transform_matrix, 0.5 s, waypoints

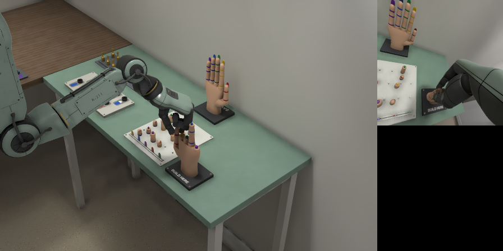R 534 48 139, 0 0 -100, 95 -31 0, 2, tips 20 40 148, 22 70 150, 8 53 82, -13 49 73. Base. Camera 75 -1067 1066, 32 73 -60, 91 -41 0
matrix: 0.310 0.951 0.002 0.534 0.951 -0.310 0.000 0.048 0.001 0.002 -1.000 0.139; gripper: 0.002; thumb: 0.020 0.040 0.148; index: 0.022 0.070 0.150; middle: 0.008 0.053 0.082; ring: -0.013 0.049 0.073
base: 0.000 0.000 0.000

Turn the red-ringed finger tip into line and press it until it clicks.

matrix: 0.203 0.979 0.002 0.534 0.979 -0.203 0.001 0.048 0.001 0.002 -1.000 0.138; gripper: 0.000; thumb: 0.020 0.046 0.147; index: 0.023 0.060 0.147; middle: 0.008 0.053 0.077; ring: -0.013 0.050 0.068
base: 0.000 0.000 -0.001
